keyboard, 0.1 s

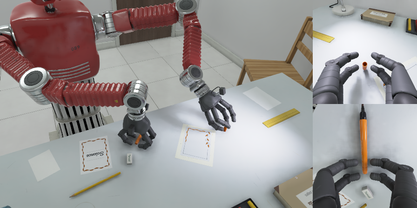R -50 676 535, -1 100 0, 94 1 -35, 24, tips 18 -21 130, 18 19 130, -18 19 130, -18 -19 130. L 301 633 605, 63 58 -53, -64 0 -77, 29, tips 18 22 147, 18 -23 146, -18 -23 147, -18 23 147. Camera 675, 2 66 75, 100 -3 0

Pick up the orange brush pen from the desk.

R> x7 L> x11 index 0 -1 1
